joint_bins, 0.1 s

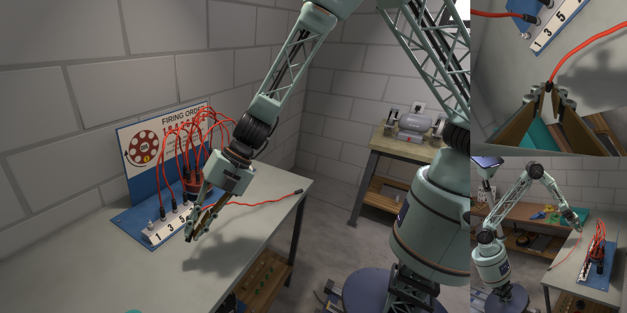R joints -42 44 109 111 13 -21, 654 665 127, 24 50 -83, -64 -57 -52, 16. Torso joints 143. Base. Camera 248 1042 661, 51 -73 -47, -81 -58 2

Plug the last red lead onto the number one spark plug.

125 128 124 132 116 110 0 128 128 128 128
